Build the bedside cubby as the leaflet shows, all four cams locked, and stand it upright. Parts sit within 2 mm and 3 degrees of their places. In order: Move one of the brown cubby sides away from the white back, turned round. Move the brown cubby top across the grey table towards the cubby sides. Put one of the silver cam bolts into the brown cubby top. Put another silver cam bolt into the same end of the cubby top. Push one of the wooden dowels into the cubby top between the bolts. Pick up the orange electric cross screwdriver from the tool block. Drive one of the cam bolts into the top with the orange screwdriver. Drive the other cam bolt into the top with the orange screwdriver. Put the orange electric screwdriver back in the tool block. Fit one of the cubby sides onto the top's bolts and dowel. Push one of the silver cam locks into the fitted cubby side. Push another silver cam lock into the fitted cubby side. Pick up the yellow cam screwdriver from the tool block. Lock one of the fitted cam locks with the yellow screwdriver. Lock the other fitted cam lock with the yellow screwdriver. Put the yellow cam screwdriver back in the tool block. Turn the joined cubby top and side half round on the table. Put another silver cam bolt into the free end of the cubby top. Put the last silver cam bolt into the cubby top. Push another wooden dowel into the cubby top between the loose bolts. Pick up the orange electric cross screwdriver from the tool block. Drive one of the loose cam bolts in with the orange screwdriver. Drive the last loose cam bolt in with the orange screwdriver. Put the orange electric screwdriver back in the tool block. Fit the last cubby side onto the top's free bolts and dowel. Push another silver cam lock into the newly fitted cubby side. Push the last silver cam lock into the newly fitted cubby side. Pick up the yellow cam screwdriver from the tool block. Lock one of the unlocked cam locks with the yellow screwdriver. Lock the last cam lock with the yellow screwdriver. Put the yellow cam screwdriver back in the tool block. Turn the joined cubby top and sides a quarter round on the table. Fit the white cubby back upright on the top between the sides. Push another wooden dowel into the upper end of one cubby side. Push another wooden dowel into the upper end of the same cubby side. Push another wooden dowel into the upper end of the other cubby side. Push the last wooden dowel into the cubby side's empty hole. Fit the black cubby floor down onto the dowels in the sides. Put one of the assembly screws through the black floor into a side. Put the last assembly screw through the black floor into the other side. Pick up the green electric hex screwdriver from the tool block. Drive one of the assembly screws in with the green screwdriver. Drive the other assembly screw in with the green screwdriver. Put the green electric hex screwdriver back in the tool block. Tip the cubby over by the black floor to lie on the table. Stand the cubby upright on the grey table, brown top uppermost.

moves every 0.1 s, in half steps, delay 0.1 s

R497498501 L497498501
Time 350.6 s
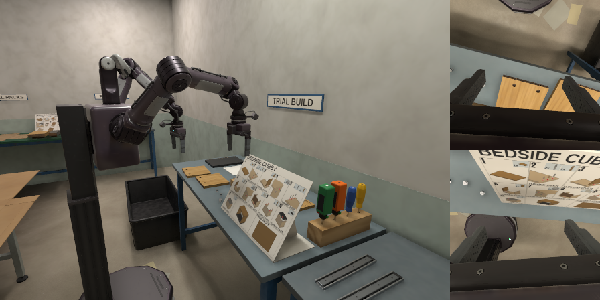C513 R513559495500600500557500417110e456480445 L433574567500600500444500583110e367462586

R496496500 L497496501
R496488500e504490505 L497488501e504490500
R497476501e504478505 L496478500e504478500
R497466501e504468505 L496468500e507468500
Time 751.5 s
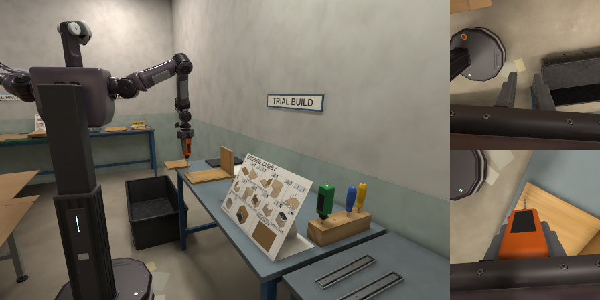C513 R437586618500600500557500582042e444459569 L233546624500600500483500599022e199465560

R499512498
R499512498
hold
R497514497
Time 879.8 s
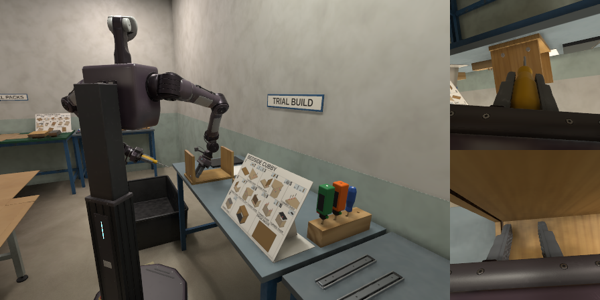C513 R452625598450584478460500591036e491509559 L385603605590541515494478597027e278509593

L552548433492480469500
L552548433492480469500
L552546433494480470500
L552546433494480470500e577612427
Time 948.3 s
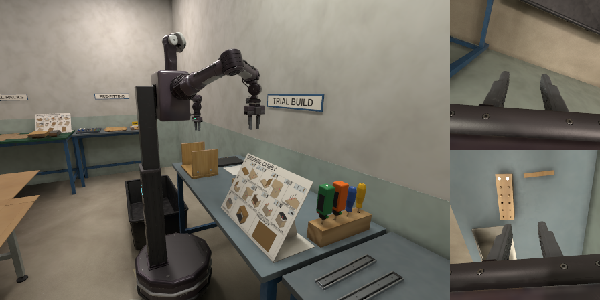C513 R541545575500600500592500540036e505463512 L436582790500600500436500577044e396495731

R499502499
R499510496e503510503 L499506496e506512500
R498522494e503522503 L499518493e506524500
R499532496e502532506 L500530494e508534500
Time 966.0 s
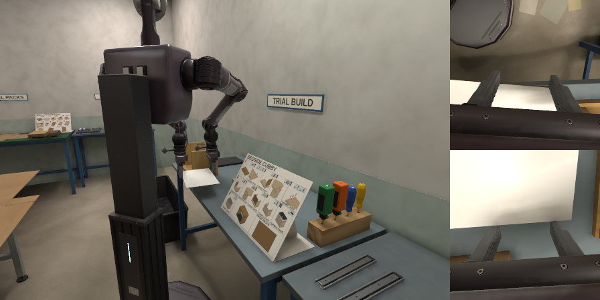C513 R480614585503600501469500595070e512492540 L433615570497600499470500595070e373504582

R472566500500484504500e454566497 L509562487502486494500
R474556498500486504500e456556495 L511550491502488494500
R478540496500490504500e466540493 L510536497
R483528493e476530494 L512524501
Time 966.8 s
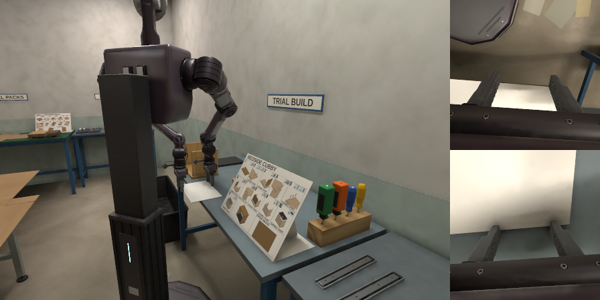C513 R476633586501600501459500591070e500511537 L433633567498600500460500592070e377515576

R520482505 L484480493
R510462501 L494460498
R504450498 L500452498e489472513
R502452498 L498454496
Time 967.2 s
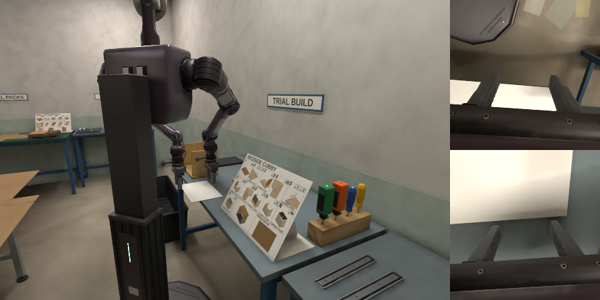C513 R478628587501600501458500591070e503508538 L431627566499600499459500591070e373513577

R500470496 L498472496
hold
L500498500
hold
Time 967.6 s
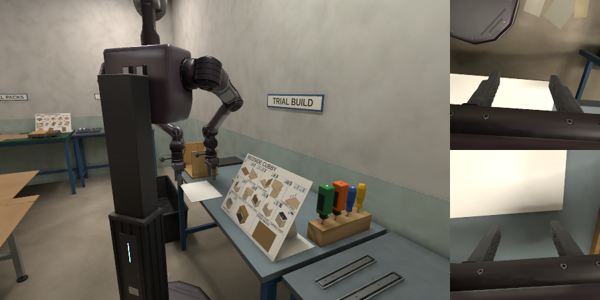C513 R478623587501600501458500591070e507504538 L431623566499600499459500591070e372510579

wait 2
R500498498
L500500498
hold
R498498498
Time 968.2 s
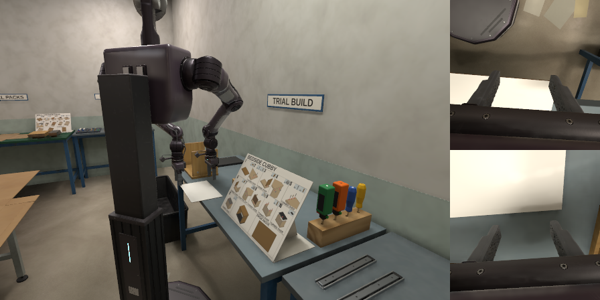C513 R478623587501600501458500591070e507504538 L431623566499600499459500591070e372510579

L500498498
hold
R507488492500502500500 L500500496500498496476
R517470487500508500500 L502502494499494492500
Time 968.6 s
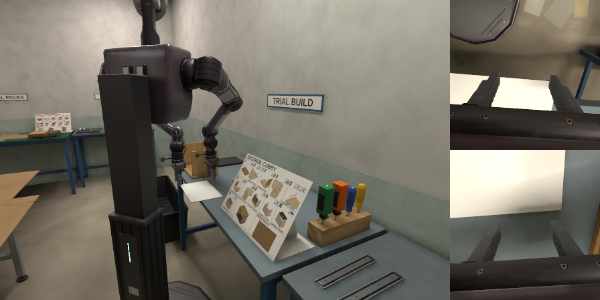C513 R478623587501600501459500591070e507504538 L431623566499600499459500591070e372510579

R532446480500514500500 L503504490495488484500
R544426469500518500500 L503506486492482477500
R551412466500522500500 L505508482490480473500
R551410464500522502500 L505508484490480471500
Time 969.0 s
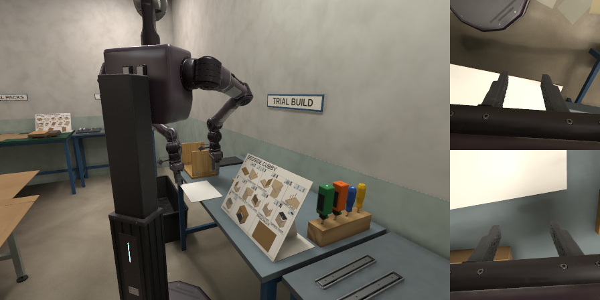C513 R486610583501600501469500595070e519497535 L432624564513599495450511586046e364511577

R551410464500522502500e563444465 L505508484490480471500
R553410464498522500500 L505508486488478471500
R553410466498522500500 L505506486488478471500
R551412466498524500500 L503506486490480471500e462510477
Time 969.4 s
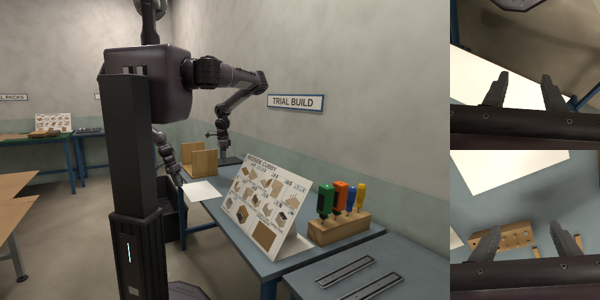C513 R498589575501600501486499599070e535484526 L433626561535593491441529576046e352513573

R551412466498524500500 L505506486490480471500e468510477
R551412466500522500500 L503506488490478471500e470514474
R553412466500522500500e532452444 L503506486490478473500
R553410466498522502500e524440446 L503506486490480473500
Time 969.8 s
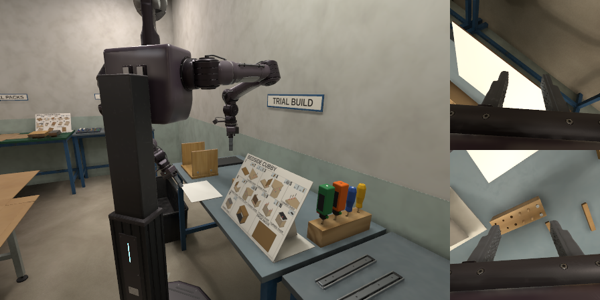C513 R509570568501600501504499600070e546474512 L434628558555583491439548563046e343515567

R551410466498522502500e516436447 L503506488490478471500
R551410466498522500500e512436443 L503504488490478471500
R551412464498522500500e508448444 L501504488490480471500
R551410466500522500500e504454444 L501504490490478471500
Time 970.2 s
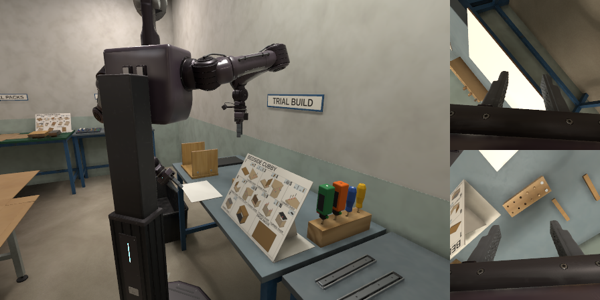C513 R521550561500600500521500598070e551460499 L435629556573569495442565548046e339520560

R544422469500520500500e500458452 L503504490490478473500
R534440476498516500500e494462467 L503504490490480473500
R519462485498510500500e493474485 L501504490490480471500
R506484494 L499504490490478471500
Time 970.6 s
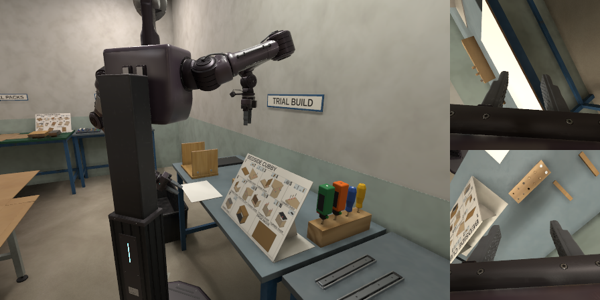C513 R529535555499600500534500594070e551451486 L435630554586551503451580534046e338527553

L501504492490478473500
L501504492490478473500
L499504492490478471500
L499504490490478471500
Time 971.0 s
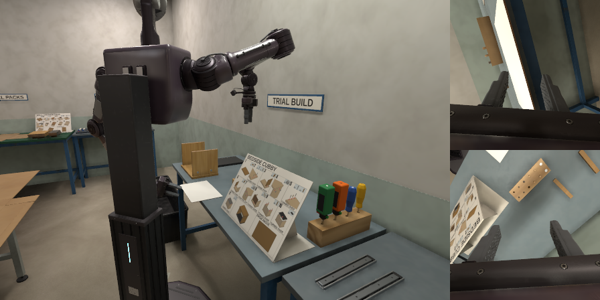C513 R530534555500600500535500594070e551450486 L435631553593533515465591520046e340536542

L499504490490478473500
L499504492490478473500
L496504494490478473500
L496502494490478473500
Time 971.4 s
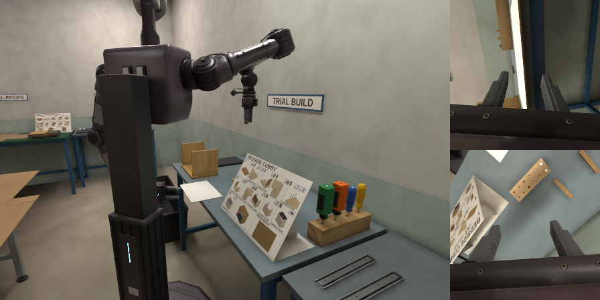C513 R530534555500600500535500594070e551450486 L435632551595514528483598508046e347545526

L497502492492482475500
L497504492493486481500
L496502496495490488500
hold
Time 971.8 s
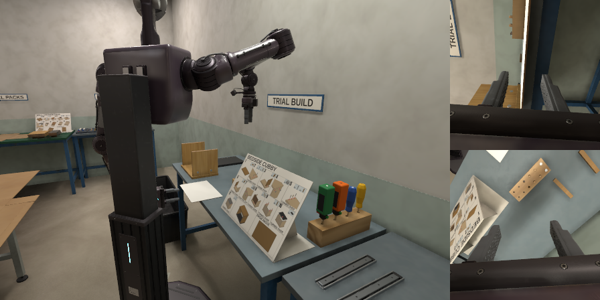C513 R530534555500600500535500594070e551450486 L435633550592501540498600500046e360551512

L498500500
hold
hold
hold
